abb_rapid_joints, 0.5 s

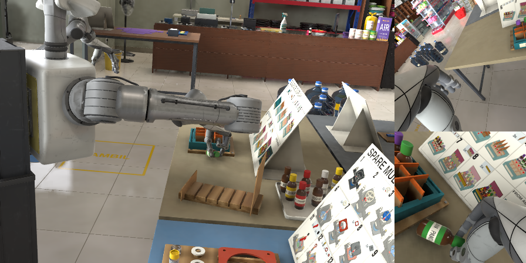R joints 76 44 -87 118 43 -91 115, 629 -88 41, 0 0 -100, 94 -35 0, 8, tips 16 32 134, 17 66 136, 7 48 74, -11 44 66. L joints 1 73 34 133 78 -97 33, 453 500 246, 0 0 -100, -100 0 0, 104, tips 9 10 133, 25 -112 135, 7 -113 135, -11 -113 131. Torso joints 632. Base. Camera -430 -1271 655, 60 74 -32, 79 -61 7
T_ROB_R: MoveAbsJ [76.5,43.7,-87.2,117.9,43.2,-90.8,115.4], vmax, fine, tool0;
T_ROB_R: g_MoveTo 8.1;
T_ROB_R: Set_thumb [15.6,32.5,134.3];
T_ROB_R: Set_index [16.7,65.8,135.5];
T_ROB_R: Set_middle [6.7,47.8,74.0];
T_ROB_R: Set_ring [-10.7,44.3,65.6];
T_ROB_L: MoveAbsJ [1.3,73.1,34.4,132.8,77.9,-97.4,32.5], vmax, fine, tool0;
T_ROB_L: g_MoveTo 103.7;
T_ROB_L: Set_thumb [8.8,9.9,133.1];
T_ROB_L: Set_index [24.9,-112.5,134.8];
T_ROB_L: Set_middle [6.5,-112.6,135.3];
T_ROB_L: Set_ring [-11.3,-113.2,131.3];
Set_torso [631.7];
Set_base [0.0,0.0,0.0];

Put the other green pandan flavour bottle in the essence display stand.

T_ROB_R: MoveAbsJ [80.1,41.5,-84.1,116.3,48.1,-93.4,114.0], vmax, fine, tool0;
T_ROB_R: g_MoveTo 0.0;
T_ROB_R: Set_thumb [15.6,36.7,133.5];
T_ROB_R: Set_index [17.1,62.3,134.5];
T_ROB_R: Set_middle [6.6,47.6,73.3];
T_ROB_R: Set_ring [-10.7,44.3,66.2];
